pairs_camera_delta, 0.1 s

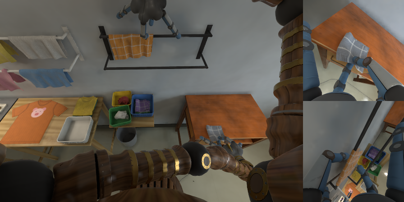R -13 -342 558, -1 9 100, -33 94 -9, 44, tips 0 -32 179, 144 0 160, 0 32 179, -146 0 158. L 489 275 847, -1 -32 95, 20 -93 -31, 1, tips 0 8 180, 146 0 158, 0 -12 180, -146 0 158. Base. Head 0 54. Camera 861, 0 -58 -82

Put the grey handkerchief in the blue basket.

R: position x=+0 y=+0 z=+0 grip=-1 thumb thumb_x=+0 thumb_y=+0 thumb_z=+0 index index_x=+3 index_y=+0 index_z=-2 middle middle_x=+0 middle_y=+0 middle_z=+0 ring ring_x=+0 ring_y=+0 ring_z=+0 | L: position x=-1 y=+1 z=-1 grip=-1 thumb thumb_x=+0 thumb_y=-7 thumb_z=+0 index index_x=+0 index_y=+0 index_z=+0 middle middle_x=+0 middle_y=+9 middle_z=+1 ring ring_x=+0 ring_y=+0 ring_z=+0
